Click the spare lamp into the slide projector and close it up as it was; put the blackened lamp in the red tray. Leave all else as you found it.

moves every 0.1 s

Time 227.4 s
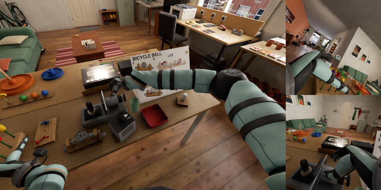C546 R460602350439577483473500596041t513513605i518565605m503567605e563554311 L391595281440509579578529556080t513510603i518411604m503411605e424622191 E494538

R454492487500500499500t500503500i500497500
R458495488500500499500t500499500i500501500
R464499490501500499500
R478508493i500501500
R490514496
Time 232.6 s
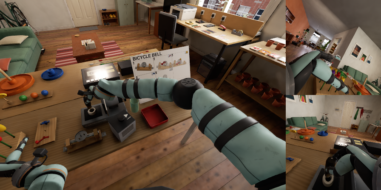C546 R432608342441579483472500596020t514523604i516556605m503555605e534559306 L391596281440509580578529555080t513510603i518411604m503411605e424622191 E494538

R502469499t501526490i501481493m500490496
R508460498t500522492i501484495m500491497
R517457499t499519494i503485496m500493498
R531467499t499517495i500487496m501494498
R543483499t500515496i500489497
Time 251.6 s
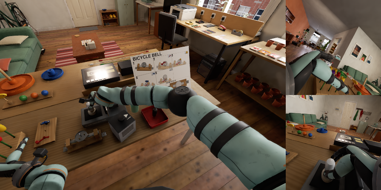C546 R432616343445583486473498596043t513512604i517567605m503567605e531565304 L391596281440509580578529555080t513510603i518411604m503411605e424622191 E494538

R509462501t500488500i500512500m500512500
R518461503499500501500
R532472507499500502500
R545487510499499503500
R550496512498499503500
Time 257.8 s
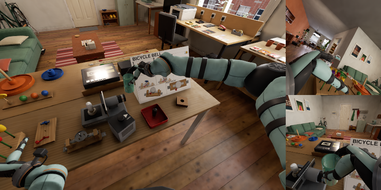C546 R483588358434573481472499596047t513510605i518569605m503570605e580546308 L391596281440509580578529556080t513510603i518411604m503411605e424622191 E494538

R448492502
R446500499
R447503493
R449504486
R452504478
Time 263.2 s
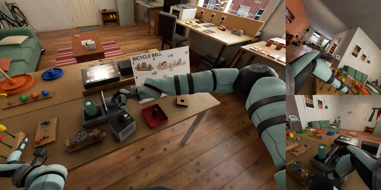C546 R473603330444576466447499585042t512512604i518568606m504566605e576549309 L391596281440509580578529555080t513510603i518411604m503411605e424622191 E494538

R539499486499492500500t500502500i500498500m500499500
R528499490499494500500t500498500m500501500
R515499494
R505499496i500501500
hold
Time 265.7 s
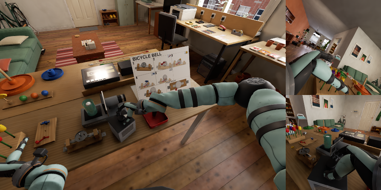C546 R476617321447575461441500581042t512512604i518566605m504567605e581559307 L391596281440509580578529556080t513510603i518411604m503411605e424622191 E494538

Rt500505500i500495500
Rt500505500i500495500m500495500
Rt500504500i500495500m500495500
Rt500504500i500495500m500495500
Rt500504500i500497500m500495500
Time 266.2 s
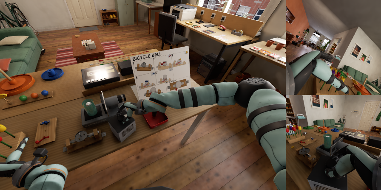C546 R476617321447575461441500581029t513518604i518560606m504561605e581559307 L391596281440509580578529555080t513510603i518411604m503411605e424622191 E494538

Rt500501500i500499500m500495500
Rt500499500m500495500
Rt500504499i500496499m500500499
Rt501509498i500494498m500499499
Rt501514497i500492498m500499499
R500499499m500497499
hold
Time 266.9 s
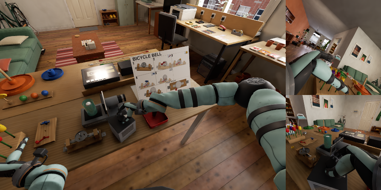C546 R476617321447575461441500581025t513520604i518558605m504558605e581559307 L391596281440509580578529556080t513510603i518411604m503411605e424622191 E494538

hold
R500488499i499492498
R500475499
R500462499t502510498i499493498
R500454498t502511497i499492498
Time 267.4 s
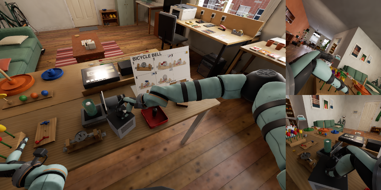C546 R476605321447575462442500581025t512520604i518558605m504558605e582552307 L391596281440509580578529556080t513510603i518411604m503411605e424622191 E494538

R501450499
R499450500e498460497
R494453506500501500500t502511498e494464497
R488458513501503500500e488473499
R480469522500506500500e480485503
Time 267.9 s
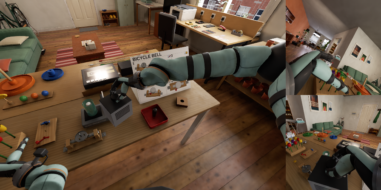C546 R472582326446576464444500583025t512520604i517558605m504558605e580532306 L391596282440509580578529556080t513510603i518411604m503411605e424622191 E494538

R473480529500508500500e470495507
R467487531500509500500e464497507
R464491528501510501500
R460493521501511501500
R456494514501511500500
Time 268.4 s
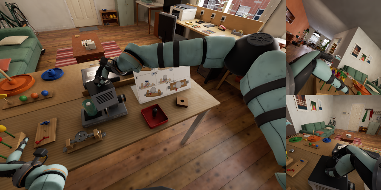C546 R452576341440576473459501591025t512520604i517558605m504557605e560530309 L391596281440509579578529556080t513510603i518411604m503411605e424622191 E494538

R454494507501510500500
R455494502501509501500
R463499500501508501500
R472505499501506500500
R485512499500504500500
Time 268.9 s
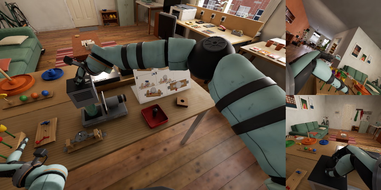C546 R432577342438576481472500596025t512520604i517558605m504558605e538531306 L391596281440509580578529556080t513510603i518411604m503411605e425622191 E494538

R495515499
R500510499
hold
hold
hold
R501498499
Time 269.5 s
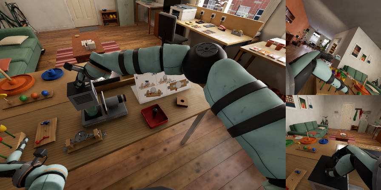C546 R431581342437576482473501596025t512520604i517558605m504558605e535534306 L391596281440509580578529556080t513510603i518411604m503411605e424622191 E494538

hold
hold
hold
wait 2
R503497498
hold
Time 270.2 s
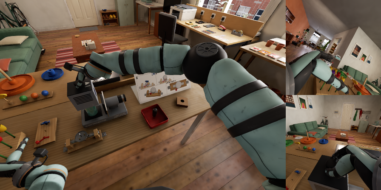C546 R431581342437576482473500596025t512520604i517558605m504558605e535534306 L391596281440509580578529556080t513510603i518411604m503411605e424622191 E494538

hold
hold
R501511500499500501500
R501526500498501501500
R501535500498501501500
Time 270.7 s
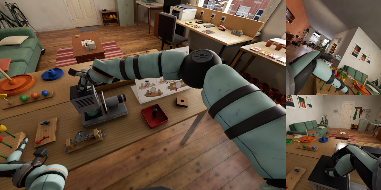C546 R431587343437575481474502596025t512520604i517558605m504558605e535538307 L391596281440509580578529555080t513510603i518411604m503411605e424622191 E494538

R501537499t503512497
R502531498
R502523498
R502516499
R501513498
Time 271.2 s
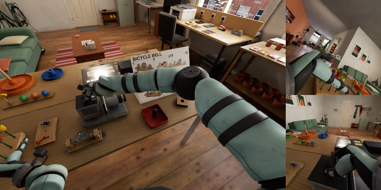C546 R431604343436575481474503596025t513520604i517558605m504558605e533549307 L391596281440509580578529556080t513510603i518411604m503411605e424622191 E494538

R501510498
R502509499
R502511499
R501515499
R501515499t500511498
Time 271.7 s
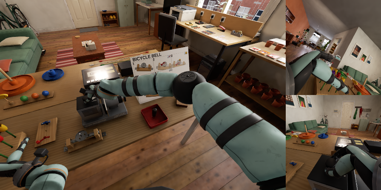C546 R431607344435574482473501596025t515520604i518558605m506558603e532553308 L391596282440508580578529556080t513510603i518411604m503411605e424622192 E494538

hold
hold
hold
R501506499
R501501499
R501498499498500499500
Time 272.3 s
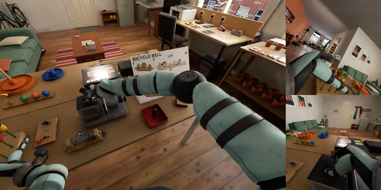C546 R431606343436574481473501596025t514520604i518558605m505557603e533552308 L391596282440509580578529555080t513510603i518411604m503411605e424622192 E494538

R501496499
R502495499
R502495498
R502495499
hold
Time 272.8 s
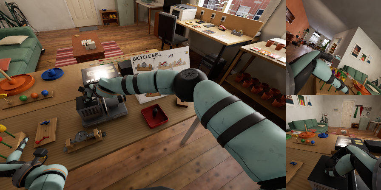C546 R431606343436575480473503596025t512519605i517558605m504557605e533551307 L392596281440509580578529555080t513510603i518411604m503411605e425622191 E494538

hold
R502497499
R502499499t502509498i500495499
Rt501503500i500498500m500499500
Rt500499500i500501500m500501500
Rt500499500i500501500m500502500
Rt500498500i500502500m500503500
Rt500498500i500502500m500503500
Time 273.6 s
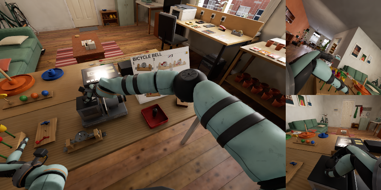C546 R431606343436574480473503596029t512517605i517559605m504558605e533551307 L391596281440509580578529556080t513510603i518411604m503411605e424622191 E494538

Rt500494500i500506500m500507501
Ri500506500m500508501
R501499498m500508501
Rm500507501
Rm500506500
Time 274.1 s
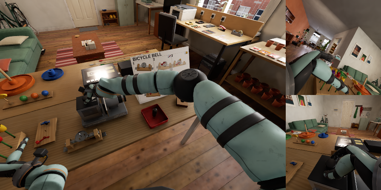C546 R431606343436574480473502596041t512512605i517566606m504565605e533551307 L391596282440509580578529556080t513510603i518411604m503411605e424622191 E494538

Rm499505500
R501498499
R502488499
R504477500
R512469502m500498501
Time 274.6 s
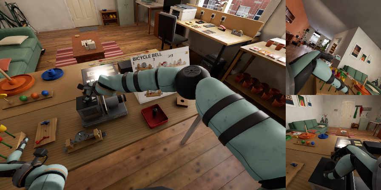C546 R431603343436574481473502596044t512512605i517566606m503570605e534548307 L391596281440509580578529555080t513510603i518411604m503411605e424622191 E494538

R522467505m500497500
R530469507
R532473508
R527479507
R519485504
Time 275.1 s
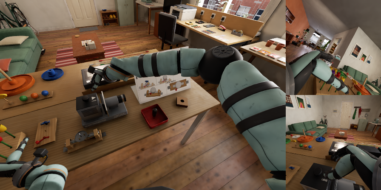C546 R445587347436574481474502596043t512511605i517566606m503567605e548536310 L391596281440509580578529555080t513510603i518411604m503411605e424622191 E494538

R510492501
hold
R501498499
hold
hold
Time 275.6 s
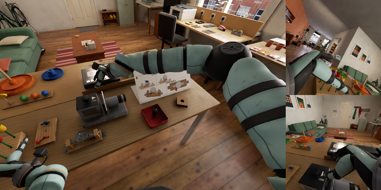C546 R448585348436574480473503596043t512511605i517566606m503567605e551535310 L391596281440509580578529555080t513510603i518411604m503411605e424622191 E494538

hold
hold
hold
hold
hold
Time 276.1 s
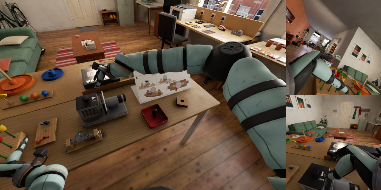C546 R448585348436574480473503596043t512511605i517566606m503567605e550535310 L391596281440509580578529556080t513510603i518411604m503411605e424622191 E494538

done
